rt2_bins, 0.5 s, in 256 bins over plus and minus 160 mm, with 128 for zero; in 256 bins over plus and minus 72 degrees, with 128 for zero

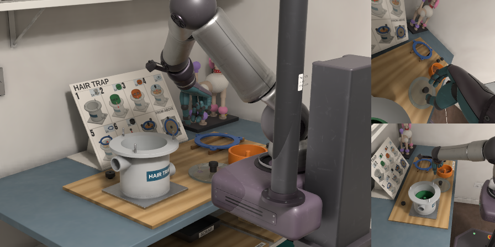R 471 -81 201, 0 0 -100, 26 -97 0, 26, tips 15 27 124, 24 68 125, 6 67 125, -10 40 66, -21 39 59. Base. Camera -712 1014 685, 71 -64 -29, -67 -74 0

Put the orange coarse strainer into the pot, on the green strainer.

0 118 45 89 128 127 100 186 128 128 128 128 128 128 128 128 128 128 128 128 128 128 128 128 128 128
